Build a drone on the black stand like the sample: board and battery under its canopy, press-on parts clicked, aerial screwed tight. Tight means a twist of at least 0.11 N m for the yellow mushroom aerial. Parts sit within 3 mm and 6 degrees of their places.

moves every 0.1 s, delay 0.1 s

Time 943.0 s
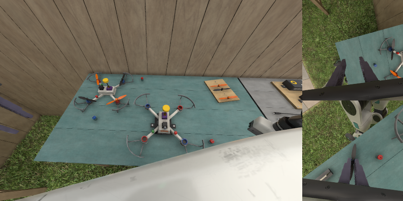C553 R593621270483597484433500574012e633524218 L390583287500600500516500599044e365536219

R500501500
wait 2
R500504500
R500506500
R500508500
R500510500
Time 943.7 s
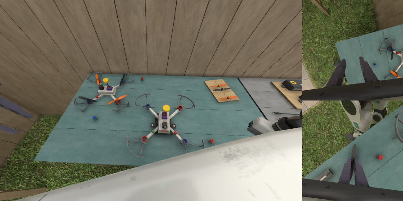C553 R593621270483597484433500574012e633524219 L390583288500600501517499599044e365536220

R500512500
R500513500
R500514500
hold
hold
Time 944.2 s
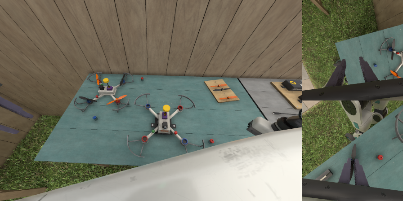C553 R593621270483597484433501574012e634524220 L390584288500600501517499599044e365536220

R500501500
R500486500500499500500
R496464502500494500500e497499490
R491449506500487500500e501503497
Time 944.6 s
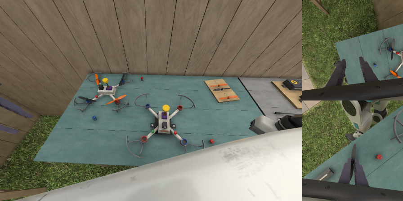C553 R593616270483597483431500573012e632523217 L390583287500600500516500599044e365536219

R479455515500478500500
R467468524499471501500
R456481527499469501500
R449489525500469500500
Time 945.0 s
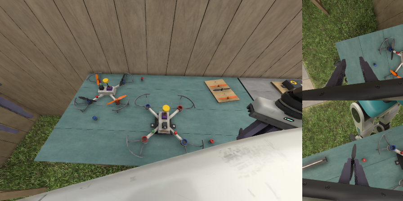C553 R582599278490597479411500545012e636527229 L390583287500600500516500599044e365536219

R444492518500469500500
R442493511500470501500
R441494501500470501500
R440495493500470501500e445510585
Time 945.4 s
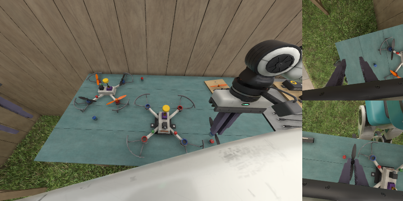C553 R558596284501597476400501500012e631538273 L390583287500600500516500599044e365536219

R449505490500472501500e444503566
R462517491500476501500e452508544
R478521493499484501500e471512523
R492517497499492501500
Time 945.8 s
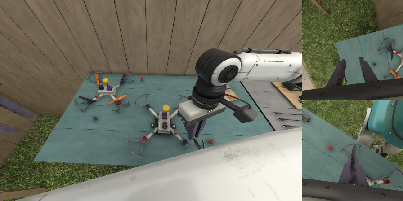C553 R538600281510597478408501461012e608542303 L390583287500600500516500599044e365536219

R498511499500496501500
R500508500
R500505500
R500503500500499500500
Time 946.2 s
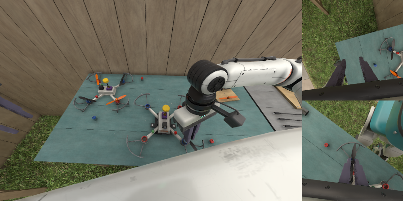C553 R537604280511597479410500456012e604545305 L390583287500600500516500599044e365536219

hold
hold
R500502501500500501500
R499504501
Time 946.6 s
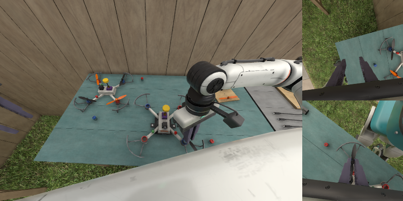C553 R537605280511597479410500455012e604545305 L390583287500600500516500599044e365536219

R499504500
R499504500
R500504500
R500504500
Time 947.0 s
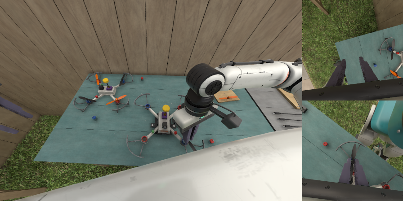C553 R537607280510597479410499455012e605546305 L390583287500600500516500599044e365536219

R500504500
R500504500
hold
R500501500
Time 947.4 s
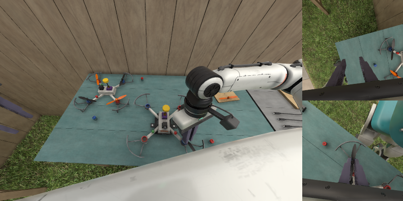C553 R537608280510597479410499455012e605547304 L390583287500600500516500599044e365536219

hold
hold
R500505500
R500509500
R500507500
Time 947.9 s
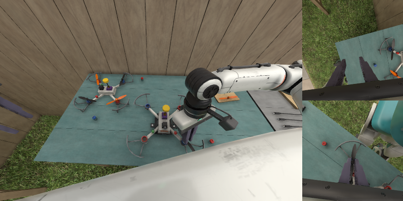C553 R537610280510597479410499455012e605548304 L390583287500600500516500599044e365536219

R500502500500500500513
hold
hold
hold
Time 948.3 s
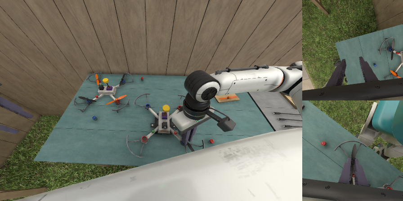C553 R537611280510597479411499455016e605549304 L390583287500600500516500599044e365536219

hold
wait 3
R501487502500504500500
R503476504500508500500
R509478511499517500500
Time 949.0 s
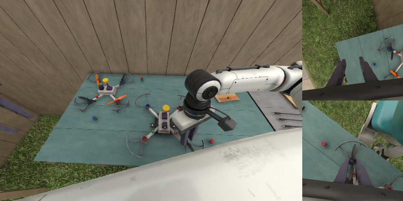C553 R537609281509597478409499458025e605548304 L390583287500600500516500599044e365536219

R515485518498527500500
R516493520498536500500
R514499519498541500500
R516502523498544500500
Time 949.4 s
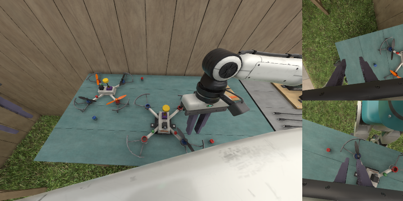C553 R542602287500597475400499495025e617543295 L390583287500600500517500599044e365536219

R520502529498545500500
R522503531498544501500
R522503532498544501500
R523503533499544501500
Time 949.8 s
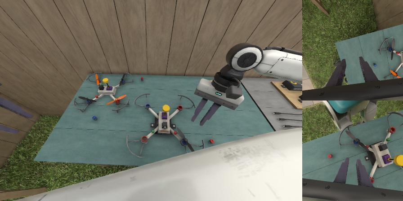C553 R551603299482596477419499559025e628540278 L390583287500600500516500599044e365536219

R523503533499544501500
R523502534499545502500
R524502534500545502500
R525503534500544502500
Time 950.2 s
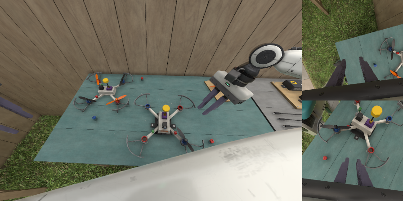C553 R561604314469595492475500597025e634536265 L390583287500600500516500599044e365536219

R526503534500544502500
R526503535501545502500
R527503535502545501500
R528502534501544501500
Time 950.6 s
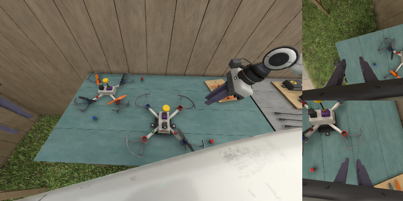C553 R572605329468594515541500591025e636533257 L390583287500600500516500599044e365536219

R529502534502545502500
R529503533502545501500
R529502533502545501500
R530502533503545501500
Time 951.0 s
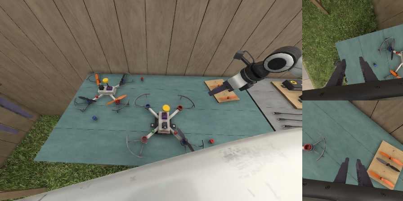C553 R585606344483593534589500545025e636533258 L390583287500600500516500599044e365536219

R531503531503545500500
R531503530502545500500
R531502530502546499500e487510535 Le499500500
R531502529502546499500e483508539
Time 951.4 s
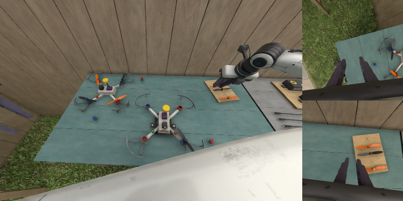C553 R599608358509591540598500479025e633538268 L390583287500600501517500599044e365536219

R529501527503545498500 L500501500
R525502521502545498500
R521503516502544498500
R519506514501537498500
